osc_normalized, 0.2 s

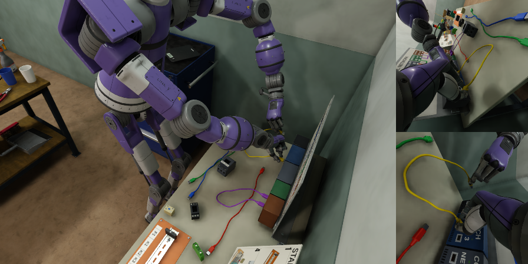R 524 165 732, 57 2 -82, 0 100 3, 6, tips 18 32 124, 16 61 126, 7 45 63, -11 43 56. L 472 290 760, 57 -3 -82, 1 100 -2, 1, tips 15 -35 124, 16 -58 125, 7 -45 63, -10 -43 55. Base. Camera 562 -591 1526, -36 62 -70, 85 52 2

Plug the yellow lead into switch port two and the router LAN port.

[-0.073, 0.001, -0.017, 0.000, 0.000, 0.000, 0.88, -0.006, 0.001, 0.000, -0.006, 0.007, 0.000, 0.003, 0.006, 0.018, 0.000, -0.013, 0.026, 0.000, 0.000, 0.000, 0.000, 0.000, 0.000, 0.99, 0.000, 0.000, 0.000, 0.000, 0.000, 0.000, 0.000, 0.000, 0.000, 0.000, 0.000, 0.000, 0.000, 0.000, 0.000]
